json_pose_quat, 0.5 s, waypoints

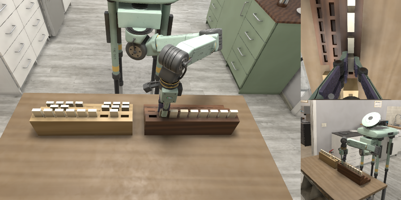R 643 96 136, 0 0 -100, 100 0 0, 11. Base. Camera 1135 -19 742, -67 8 -74, 4 100 7
{"arm": {"position": [0.643, 0.096, 0.136], "rotation": [0.001, -0.706, -0.708, -0.001], "gripper": 0.011}, "base": [0.000, 0.000, 0.000]}

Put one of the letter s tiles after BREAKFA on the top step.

{"arm": {"position": [0.643, 0.096, 0.130], "rotation": [0.001, -0.706, -0.708, 0.002], "gripper": 0.000}}
